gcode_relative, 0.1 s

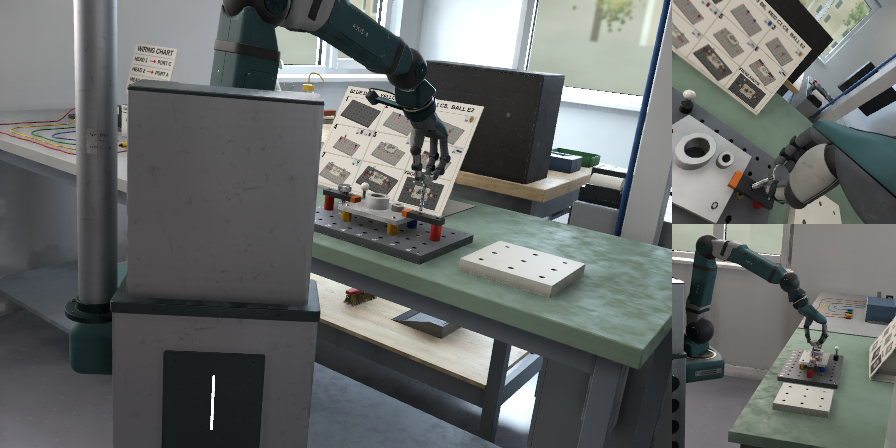R 368 -374 1002, -1 0 -100, 62 -78 -1, 22, tips 15 28 124, 21 63 125, 4 65 125. Base. Camera -976 -55 1272, 96 -10 -28, -8 -99 9

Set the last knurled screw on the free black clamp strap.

G91 G1 X-0.1 Y0.5 Z-0.6 A0.0 B0.0 C0.0 S7.0
